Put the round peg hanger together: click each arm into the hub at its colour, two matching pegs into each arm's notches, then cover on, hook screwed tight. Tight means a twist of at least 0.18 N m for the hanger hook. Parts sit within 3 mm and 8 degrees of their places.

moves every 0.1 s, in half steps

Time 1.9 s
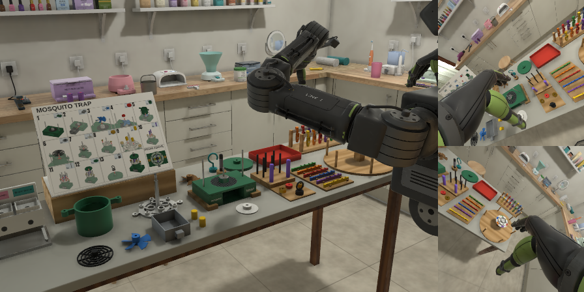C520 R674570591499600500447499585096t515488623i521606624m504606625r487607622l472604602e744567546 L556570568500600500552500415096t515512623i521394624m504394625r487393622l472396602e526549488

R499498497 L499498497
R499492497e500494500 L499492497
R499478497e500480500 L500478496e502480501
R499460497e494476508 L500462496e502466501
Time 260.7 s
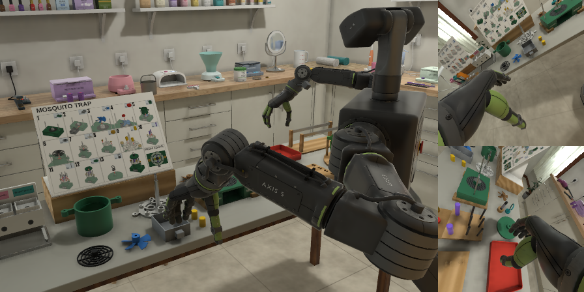C520 R552615641501600499400501491059t515510624i521584625m504583625r487584622l472586610e648572618 L485607428500600501564501423096t515512623i521394624m504394625r487393622l472396602e560578368

R371498490502508502500e397468522
R371500490502508502500e388476516
R371500490502508500500e382476507
R373498490502508500500
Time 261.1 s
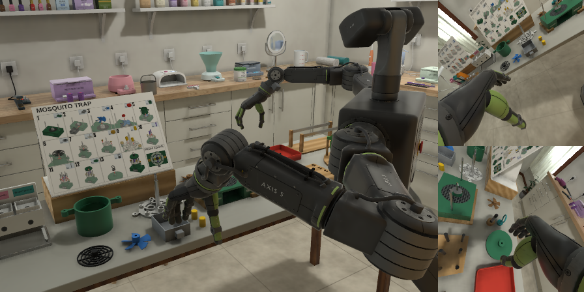C520 R524615638501600499400501496059t515510624i521584625m504583625r487584622l472586610e624566621 L485607428500600500564501423096t515512623i521394624m504394625r487393622l472396602e560578368

R373498490502508500500
R373506492502508502500
R375516491502508502500
R395534493502508500500
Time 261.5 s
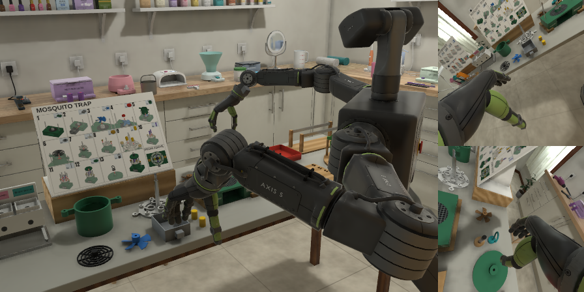C520 R497618635501600499400501502059t515510624i521584625m504583625r487584622l472586610e596567617 L485607428500600501564501423096t515512623i521394624m504394625r487393622l472396602e560578368

R419552494e410526462
R451570499503504503500
R477576503
R495562505
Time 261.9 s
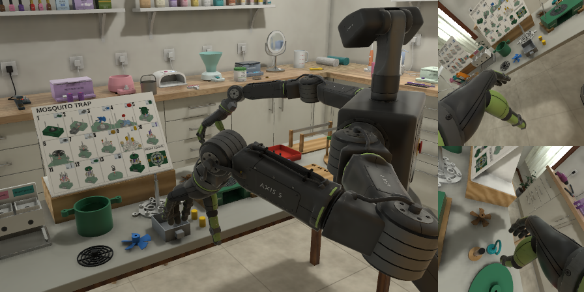C520 R488633634500600499400500504059t515510624i521584625m504583625r487584622l472586610e582574611 L485607428500600501564501423096t515512623i521394624m504394625r487393622l472396602e560578368

R502542502 L504496501
R502520502
hold
hold
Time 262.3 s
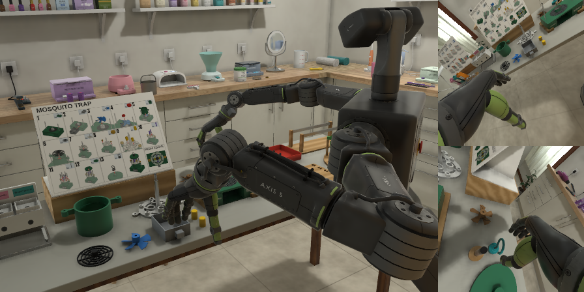C520 R487637635500600500400500504059t515510624i521584625m504583625r487584622l472586610e582577611 L485607428500600501564501423096t515512623i521394624m504394625r487393622l472396602e560578368

hold
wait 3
R506498501
hold
R506498501
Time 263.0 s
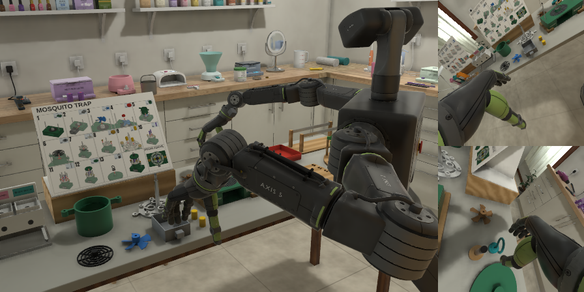C520 R488637635500600500400500504059t515510624i521584625m504583625r487584622l472586610e582577611 L485607428500600501564501423096t515512623i521394624m504394625r487393622l472396602e560578368

hold
hold
R503510495
R504526491
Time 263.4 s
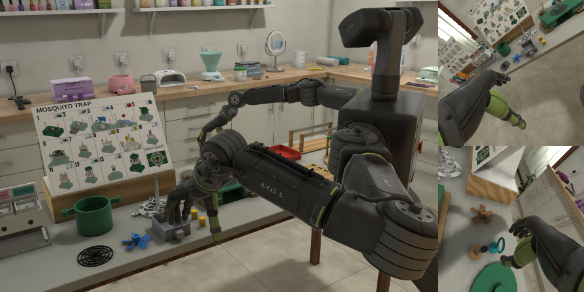C520 R488637634500600500400500504059t515510624i521584625m504583625r487584622l472586610e583578611 L485607428500600501564501423096t515512623i521394624m504394625r487393622l472396602e560578368

R504544493
R503556497t500506500i500494500m500495500r500495500l500496500
R502560500i500497500m500499500l500495500e488528491
R502558500i500496500m500496500l500497500
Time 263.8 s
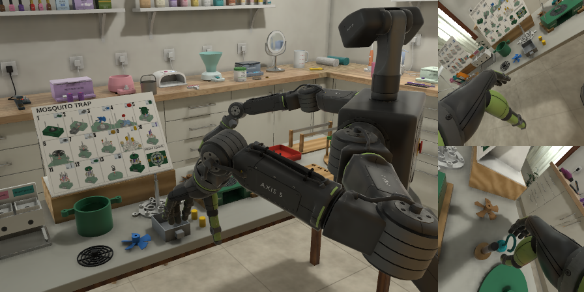C520 R488649634500600500400500504052t515514624i521580625m504581625r487581622l473582610e581583610 L485607428500600501564501423096t515512623i521394624m504394625r487393622l472396602e560578368

R502546500t500504500i500498500m500498500l500499500
R502534500t500499500i499500500m500499500
R502516500t500505500i500497500m500499500
R502504498t500499500i500499500
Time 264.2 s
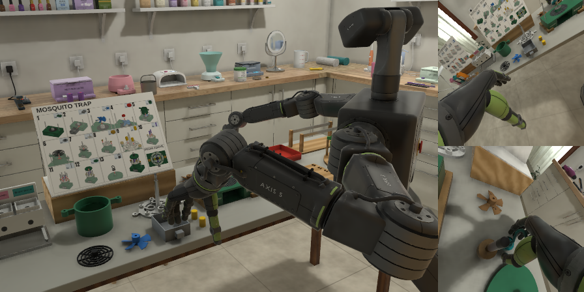C520 R488657634500600500400500504048t515516624i521579625m504579625r487580622l473581610e580588608 L485607428500600501564501423096t515512623i521394624m504394625r487393622l472396602e560578368

hold
Ri500501500
hold
R502502500
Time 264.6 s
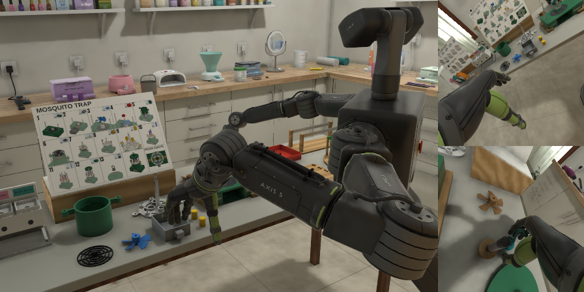C520 R488657634500600500400500504048t515516624i521578625m504578625r487580622l473581610e580588609 L485607428500600501564501423096t515512623i521394624m504394625r487393622l472396602e560578368

R502506500
R502508500
R502508500
R502508500
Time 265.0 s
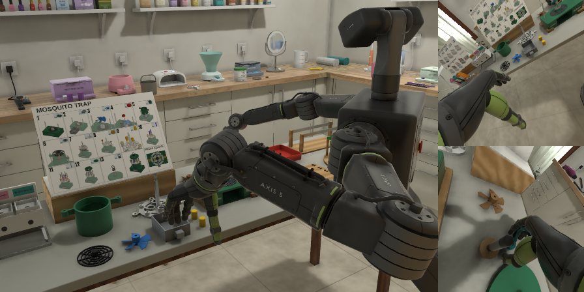C520 R488659634500600500400500504048t515515624i521578625m504578625r487580622l473581610e580589608 L485607428500600501564501423096t515512623i521394624m504394625r487393622l472396602e560578368

R502498500
hold
hold
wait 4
R502494500
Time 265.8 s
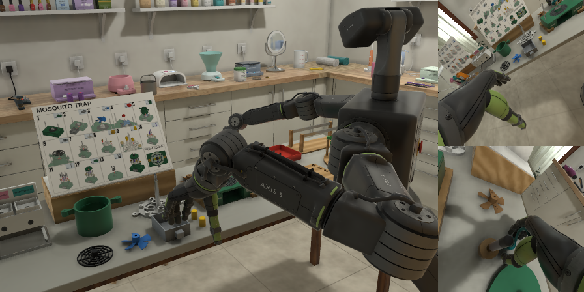C520 R488659634500600500400500504048t515515624i521578625m504578625r487580622l473581610e580589608 L485607428500600501564501423096t515512623i521394624m504394625r487393622l472396602e560578368

R502492500t500506500i500494500m500494500r500494500l500496500
Rt500512500i500488500m500488500r500488500l500490500
Ri500489500m500488500r500487499l500490500
Rt500501500i500499500m500499500r500494499l500493500
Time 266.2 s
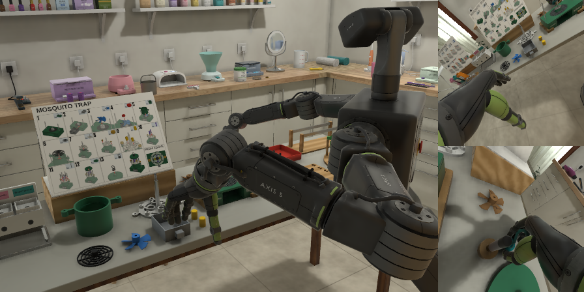C520 R488658634500600500400500504030t515524624i521569625m504569626r487569622l472573610e580589608 L485607428500600501564501423096t515512623i521394624m504394625r487393622l472396602e560578368

Rt501507498i500498499m500500499r500497500l500495500
R502498500t502516496i500494498m500498498
Rt502520495i499490498m500495498
Rt501517495m500494498
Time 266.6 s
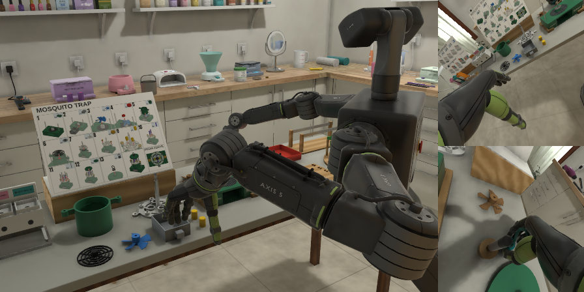C520 R488658634500600500400500504028t515527624i521570625m504570625r487566622l472568610e580589608 L485607428500600501564501423096t515512623i521394624m504394625r487393622l472396602e560578368

Rt501517495i499487497m500493498r500498500l500498500
Rm500492498
hold
R502496500m501493498
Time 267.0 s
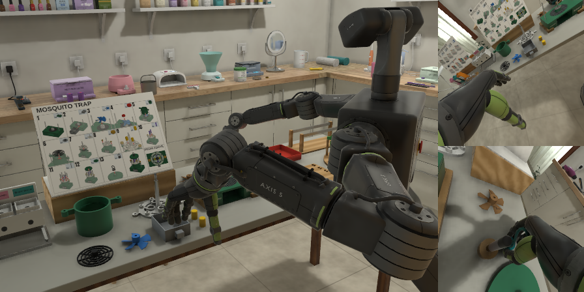C520 R488658634500600500400500504028t515527624i521570625m503569625r487564622l472566610e580589608 L485607428500600501564501423096t515512623i521394624m504394625r487393622l472396602e560578368

R502484500
R502466500
R502438500
R502414500
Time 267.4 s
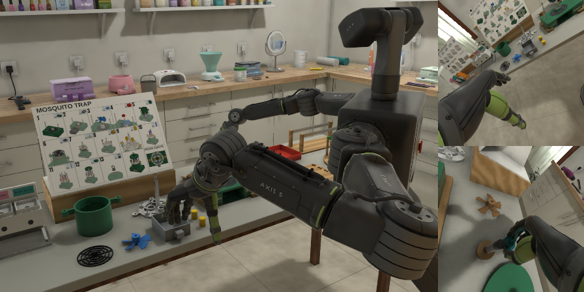C520 R488651633500600500400500504028t515527624i521569625m504569625r487564622l472566610e581585610 L485607428500600501564501423096t515512623i521394624m504394625r487393622l472396602e560578368

R502398500
R500392500e507440506 Le500498500
R500388500500500498500e502438500
R502390498e500444498
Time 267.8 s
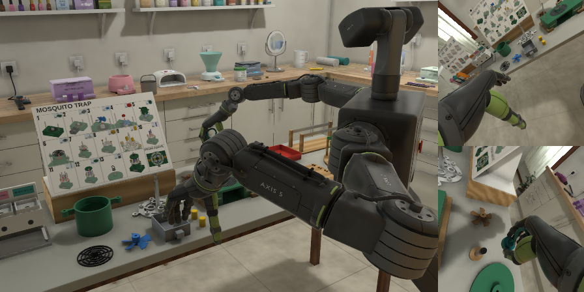C520 R488629634500600501400500504028t515527624i521569625m504569625r487564622l472566610e584572612 L485607428500600501564501423096t515512623i521394624m504394625r487393622l472396602e560577368

R502390498e503448495
R502390500e496452491
R500390500e489454485
R500390500e486454480
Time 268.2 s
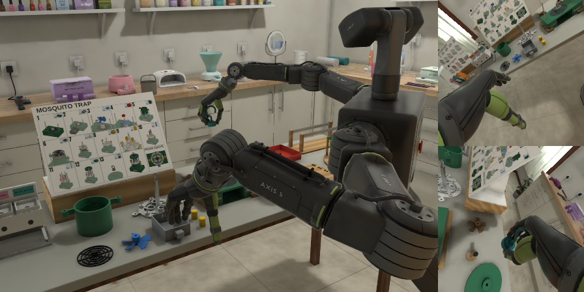C520 R488605633501600501400501504028t515527624i521569625m504569625r487564622l472566610e583562610 L485607428500600501564501423096t515512623i521394624m504394625r487393622l472396602e560578368

R502394500e480458477
R502404500e477462472
R502432500
R502456500
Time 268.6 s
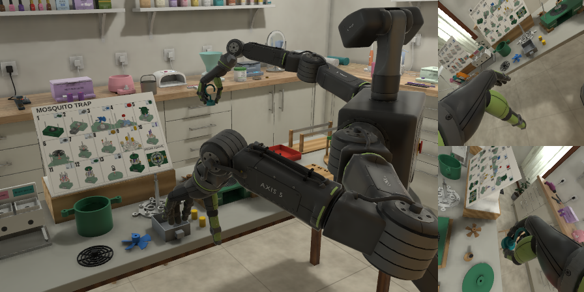C520 R488586633501600501400501504028t515527624i521569625m504569625r487564622l472566610e579554605 L485607428500600501564501423096t515512623i521394624m504394625r487393622l472396602e560578368

R502480500
R502492500
R503498503
hold
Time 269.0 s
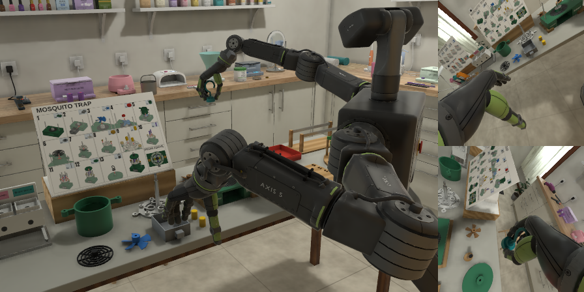C520 R488583633501600501400501504028t515527624i521569625m504569625r487564622l472566610e578553604 L485607428500600501564501423096t515512623i521394624m504394625r487393622l472396602e560578368

R506498501
R518502502500498500500
R538504504
R570510509500494502500
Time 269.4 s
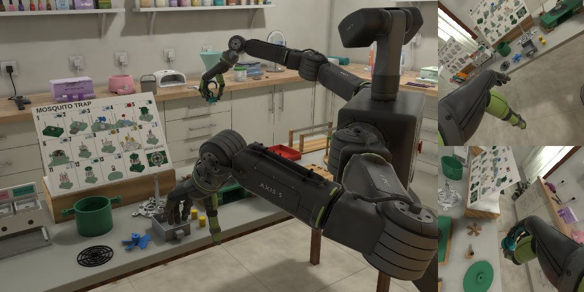C520 R491584634501600501400501503028t515527624i521569625m504569625r487564622l472566610e583553607 L485607428500600501564501423096t515512623i521394624m504394625r487393622l472396602e560578368

R600514512498492502500
R620518514498492500500e624508550
R628520512500490500500e631512539
R631520510498488500500
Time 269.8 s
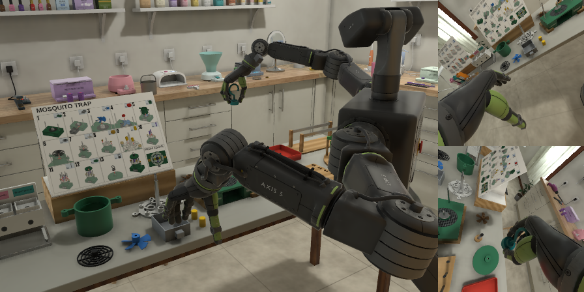C520 R515588636500600501400500497028t515527624i521569625m504569625r487564622l472566610e609555618 L485607428500600501564501423096t515512623i521394624m504394625r487393622l472396602e560578368

R630520512498488500500
R630522514498490500500
R630522514498490500500
R630520512498490498500
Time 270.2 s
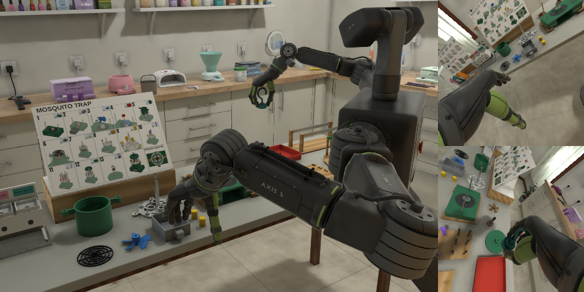C520 R543593639499600501401500489028t515527624i521569625m504569625r487564622l472566610e635564620 L485607428500600501564501423096t515512623i521394624m504394625r487393622l472396602e560578368

R628520512498490498500
R630522512498488498500
R628522514500488498500
R628522514500488500500
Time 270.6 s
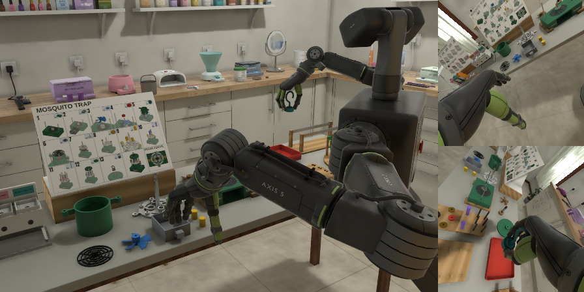C520 R571598642500600501402500482028t515527624i521569625m504569625r487564622l472566610e656573615 L485606428500600501564501423096t515512623i521394624m504394625r487393622l472396602e560578368

R628522514498484500500
R630524514498476498500e552542467
R628524514498468498500e539538472
R626524513498458498500e525528481
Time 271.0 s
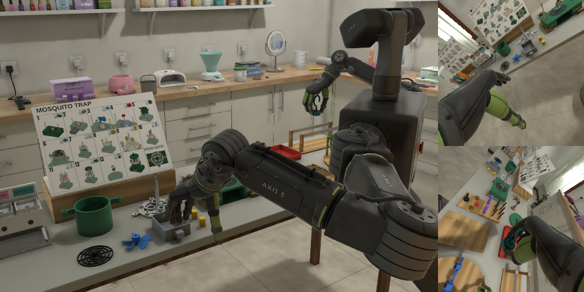C520 R599603645500600501406500466028t515527624i521569625m504569625r487564622l472566610e668583607 L486606428500600501564501423096t515512623i521394624m504394625r487393622l472396602e560578368

R618524514498450498500
R584520510498456498500
R546510506498468500500
R526504504498476498500
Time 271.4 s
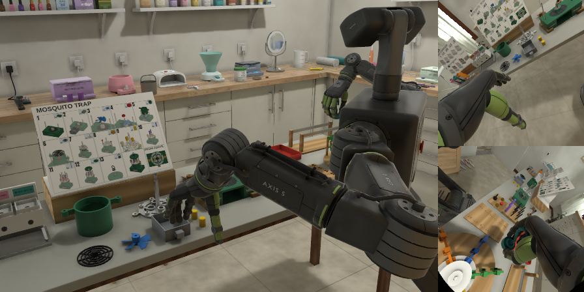C520 R617608647499600500420500439028t515527624i521569625m504569625r487564622l472566610e670584606 L486606428499600501564501423096t515512623i521394624m504394625r487393622l472396602e560577368

R520504502500478498500
R522504503500478498500
R522506503500478500500
R524506503500480500500e502482502
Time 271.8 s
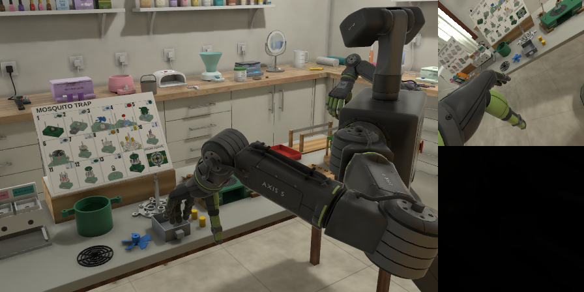C520 R622609647500600500431500427028t515527624i521569625m504569625r487564622l472566610e669583606 L486606428500600501564501423096t515512623i521394624m504394625r487393622l472396602e560577368

R524504503500480498500e504472501
R524504503500478498500
R520504502500478498500
R518504502500478500500
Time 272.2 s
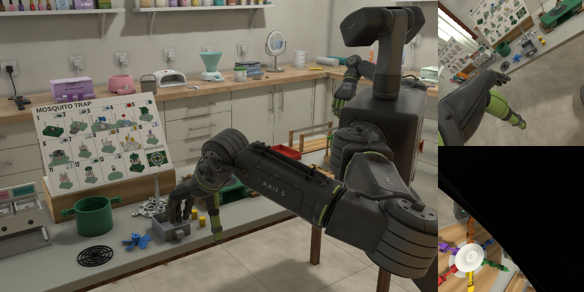C520 R628610648500600501444501417028t515527624i521569625m504569625r487564622l472566610e670578606 L486606428499600501564501423096t515512623i521394624m504394625r487393622l472396602e560577368

R516504501498478500500
R516506501498478498500
R516506501500476498500e494460501
R518506502500476498500e492454500
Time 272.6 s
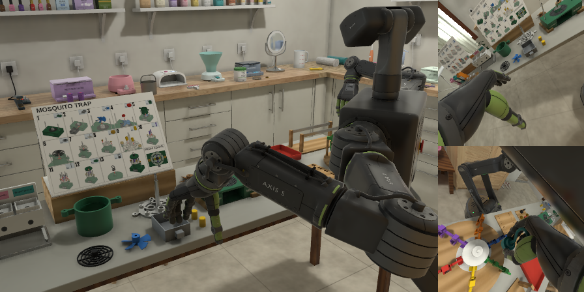C520 R632612648500600500459500409028t515527624i521569625m504569625r487564622l472566610e669570607 L486606428499600501564501423096t515512623i521394624m504394625r487393622l472396602e560577368

R518506502500478500500e492462500
R518506502500476500500e489468502
R518504502500476498500e489472504
R518510502500474498500e489478504
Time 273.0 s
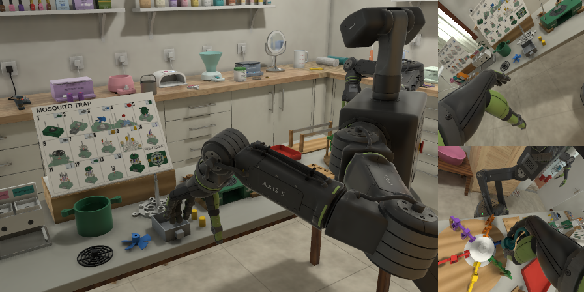C520 R636614648500600500476501403028t515527624i521569625m504569625r487564622l472566610e667562607 L486606428499600501564501423096t515512623i521394624m504394625r487393622l472396602e560578368

R528526504500462500500e491492504
R536546504498454500500e493504505
R526550504498468498500
R510538502500486498500t500517495i500487496
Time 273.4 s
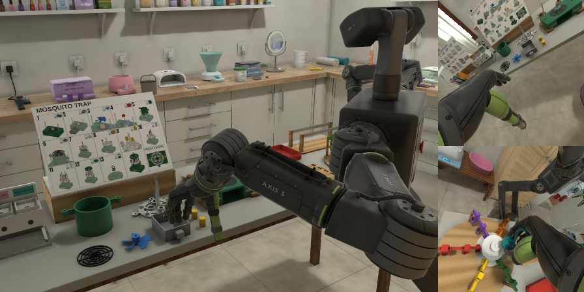C520 R642622649500600500502500400028t515527624i521569625m504569625r487564622l472566610e665562608 L486606428499600501564501423096t515512623i521394624m504394625r487393622l472396602e560577368

R500520500
R496506499500500500500
hold
R498498500t503518495i499488497
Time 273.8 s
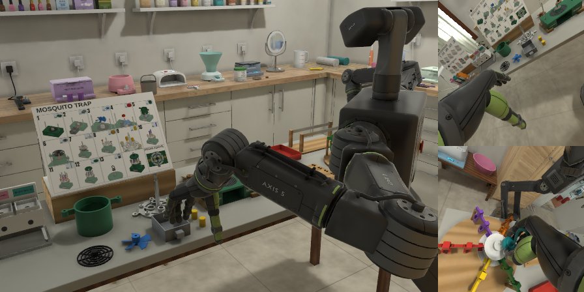C520 R643625649500600500504500400027t513526624i522568625m504569625r487564622l472566610e665563608 L486606428499600501564501423096t515512623i521394624m504394625r487393622l472396602e560577368

hold
hold
hold
hold
Rt504518496
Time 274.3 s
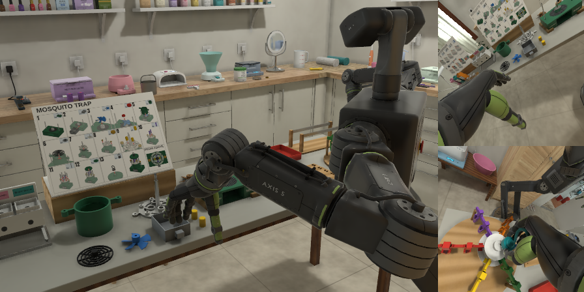C520 R643625649500600500504500400028t513526624i522569625m504569625r487564622l472566610e665563608 L486606428499600501564501423096t515512623i521394624m504394625r487393622l472396602e560577368

R494498499
R492498498
hold
hold
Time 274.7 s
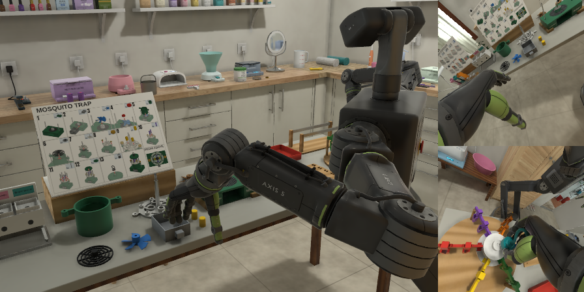C520 R642625649500600500504500400028t515526624i522569625m504569625r487564622l472566610e665563608 L486606428499600501564501423096t515512623i521394624m504394625r487393622l472396602e560577368

hold
R500500500
R502502500
R503502503
R503504503
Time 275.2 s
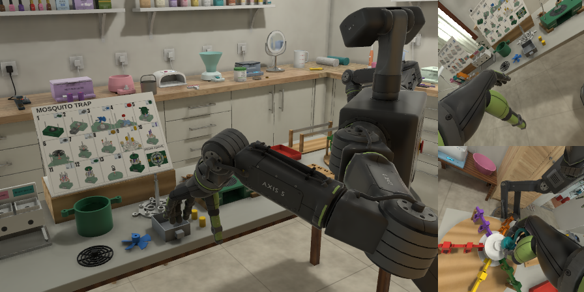C520 R643625649500600500504500400028t515526624i522569625m504569625r487564622l472566610e665563608 L486606428499600501564501423096t515512623i521394624m504394625r487393622l472396602e560577368

R503504503
R505506503
R506506501
R504506501
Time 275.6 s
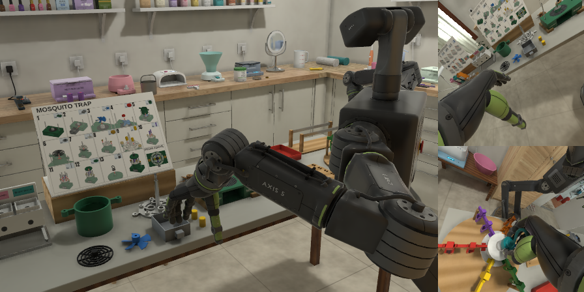C520 R644627650500600500504500400028t515526624i522569625m504569625r487564622l472566610e665563609 L486606428499600501564501423096t515512623i521394624m504394625r487393622l472396602e560577368

R502506502
R500508502
R500510500
R500508500
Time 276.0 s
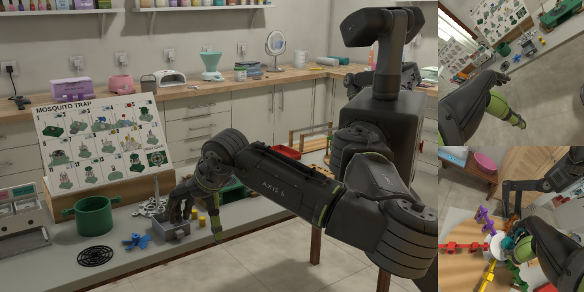C520 R645629650500600500504500400027t515526624i522569625m504568625r487564622l472566610e665564609 L486606428499600501564501423096t515512623i521394624m504394625r487393622l472396602e560577368

R498508500
R498498500t503518495m500495499
hold
hold
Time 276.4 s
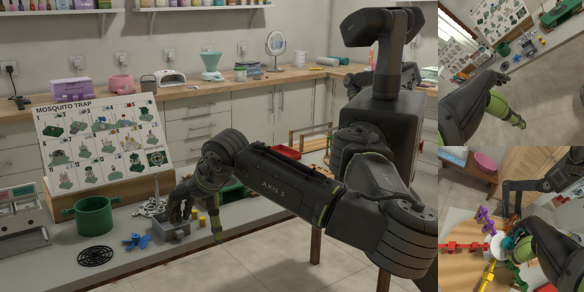C520 R645629650500600500504500400027t515526624i522569625m504568625r487564622l472566610e665564609 L486606428499600501564501423096t515512623i521394624m504394625r487393622l472396602e560577368

hold
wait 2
R498498500500514500500t503522493i499485496
R498498500500530500500t504529489i498482494m501492497
R498500500500552500500t504530488i498481494
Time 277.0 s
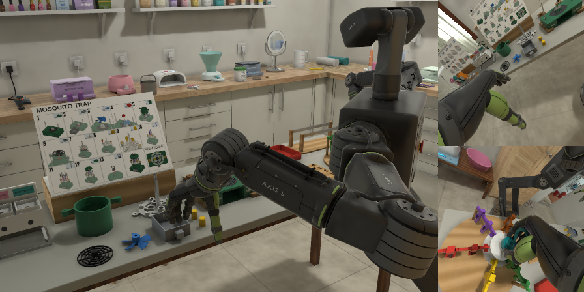C520 R645629650500600500493500400027t515527624i522569625m504568625r487564622l472566610e665563608 L486606428500600501564501423096t515512623i521394624m504394625r487393622l472396602e560577368

R498500500500574500500t504532488i499479493m501490497r500498500l500498500
R498498498502594500500t504531488
R498498498502608500500
R498500498502612500500
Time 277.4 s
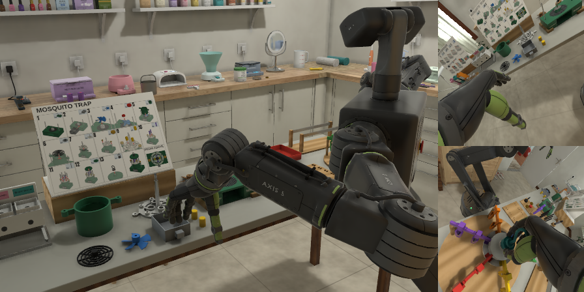C520 R645629650501600500433501426026t514527624i523568625m504568625r487562622l472564610e671557603 L486606428499600501564501423096t515512623i521394624m504394625r487393622l472396602e560577368

R500500498502612500500t505529490i498481494m500491497e565474430
R498500498502612500500t505527490e583502414
R498500498502614500500t505526491i498482495m500491498e585518402
R498502498500616500500t505525492i498483495m500492498e566504406
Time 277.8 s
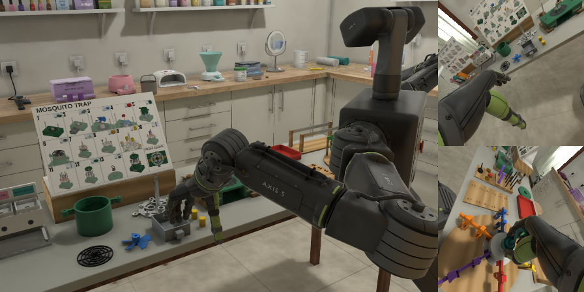C520 R645629650501600500400501501027t514527624i522568625m504568625r487562622l472564610e686555586 L486606428499600501564501423096t515512623i521394624m504394625r487393622l472396602e560577368

R498502500502614500500t505524492
R498500500502606498500t505522493i498484495
R498500500502594498500m501493498
R498500500502584498500
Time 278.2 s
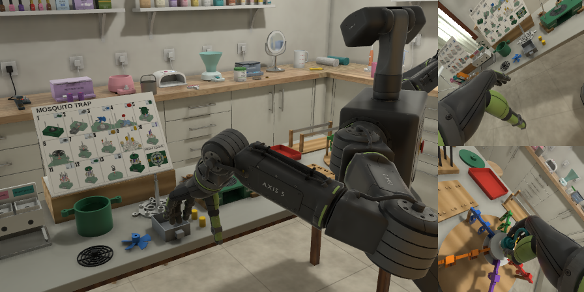C520 R645629650500600500430500572027t516527624i521569625m503568625r487562622l472564610e686541575 L485607428500600501564501423096t515512623i521394624m504394625r487393622l472396602e560577368

R498500500502570498500t503523493i499483495e418400521
R496498499500558498500t502524492i499482495m501492498
R496498499500554498500t502525492
R496498501500556498500
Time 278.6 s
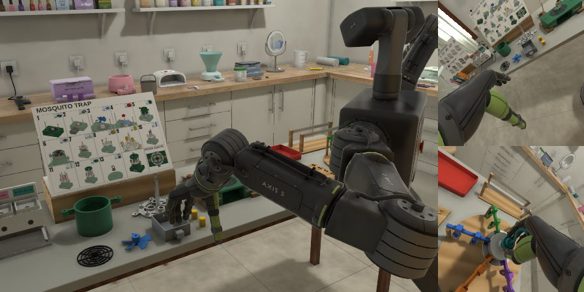C520 R645629650500600500472500596027t516527624i521569625m504568626r487562622l472564610e665522582 L486606428499600501564501423096t515512623i521394624m504394625r487393622l472396602e560577368

R496498501500562500500t502524492
R496498501500566500500t502523493i499483495
R498500502500556500500
R498500502500530500500t502521493i499484495m500493497
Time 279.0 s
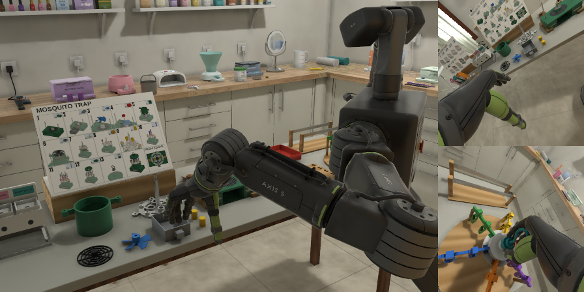C520 R645629650500600500517500599027t515526624i521569625m504568626r487562622l472564610e635515592 L485606428499600501564501423096t515512623i521394624m504394625r487393622l472396602e560577368

Ri499485496
Rt503521494
Rt504524493i499484496
Rt504526492i499483495m501492498
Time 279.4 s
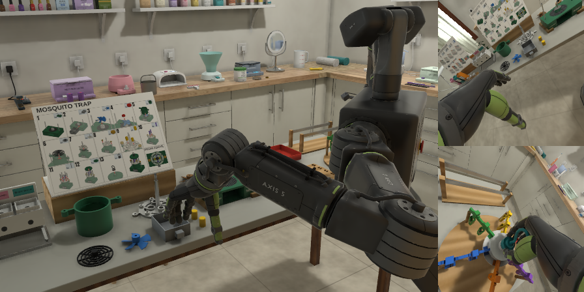C520 R645629650499600500521500598027t515526624i521569625m503567625r487562622l472564610e631515592 L486606428499600501564501423096t515512623i521394624m504394625r487393622l472396602e560577368

Rt503525492
Rt503524492
R500500502
Rt503522493i500484495m501493497
hold
Rt502521494i499485496
hold
Rt501512497i499492498m500496499
Rt500501500i501499500m500499500
Rt500498500i501502500m500502500r500502500l500502500
Rt500496500i500504500m500504500r500505500l500505500
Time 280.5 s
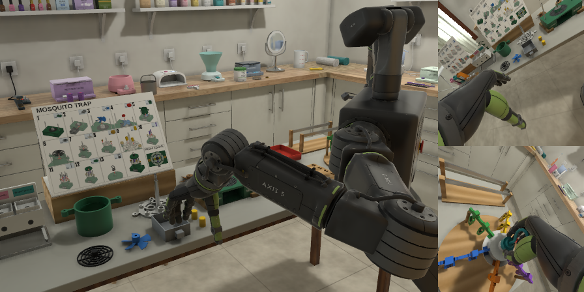C520 R645629650499600500521500598031t515524625i522570626m504569626r487563622l472565610e632515592 L485606428500600501564501423096t515512623i521394624m504394625r487393622l472396602e560577368

Rt500491500i500509500m500509500r500511500l500514500
Ri500507500r500512500
Rt500496500i500503500r500509500l500509499
Rm500501500
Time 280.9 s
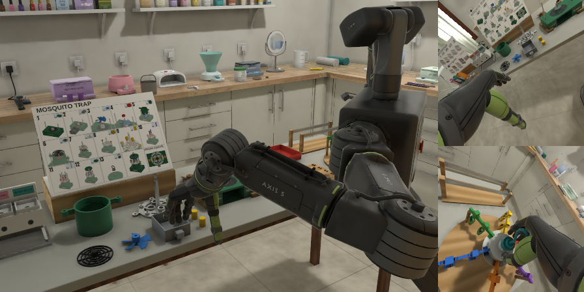C520 R645629650499600500521500598046t515516625i522577626m503577626r487576622l472579609e632515592 L485606428500600501564501423096t515512623i521394624m504394625r487393622l472396602e560577368

R498500500500494498500l500501500
R498500500500484498500e519500496
R498500500500470500500t500501500
R500498502498454500500
